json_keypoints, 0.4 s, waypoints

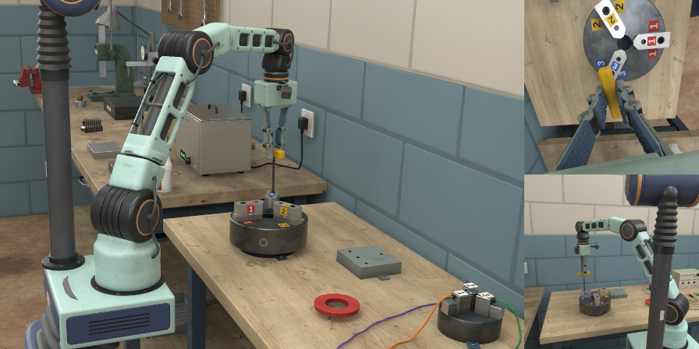R 483 319 239, 0 0 -100, -98 -18 0, 16. Base. Camera -259 -1382 690, 37 89 -27, 93 -38 3
{"arm": {"points": [482.7, 318.7, 359.3, 501.1, 321.9, 239.4, 465.3, 315.2, 239.2]}, "base": [0.0, 0.0, 0.000]}

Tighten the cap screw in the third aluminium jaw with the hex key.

{"arm": {"points": [481.3, 319.3, 361.7, 490.9, 313.7, 241.8, 474.2, 324.7, 241.6]}}
